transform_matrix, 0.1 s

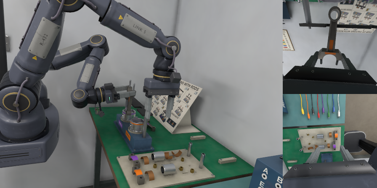R 481 -332 245, 0 0 -100, -100 0 0, 68. L 479 -51 254, 98 -6 17, 5 100 6, 74. Base. Camera 153 -910 484, 39 88 -25, 92 -38 10
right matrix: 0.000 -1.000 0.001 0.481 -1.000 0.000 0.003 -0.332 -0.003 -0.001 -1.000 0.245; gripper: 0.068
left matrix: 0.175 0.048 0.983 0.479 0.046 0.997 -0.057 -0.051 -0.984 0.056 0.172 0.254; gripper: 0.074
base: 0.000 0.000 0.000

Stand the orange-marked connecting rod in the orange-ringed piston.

right matrix: 0.000 -1.000 0.000 0.481 -1.000 0.000 0.003 -0.332 -0.003 0.000 -1.000 0.244
left matrix: 0.193 0.034 0.981 0.483 0.003 0.999 -0.035 -0.055 -0.981 0.010 0.193 0.244; gripper: 0.064
